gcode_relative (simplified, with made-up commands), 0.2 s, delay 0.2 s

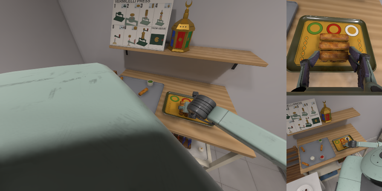R 630 240 58, 52 35 -78, 63 -77 7, 84. Base. Head 58 42. Camera 200 71 516, 39 63 -67, 85 -53 0

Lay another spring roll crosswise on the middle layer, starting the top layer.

G91 G1 X0.0 Y0.0 Z0.0 A0.0 B0.0 C0.0 S105.1
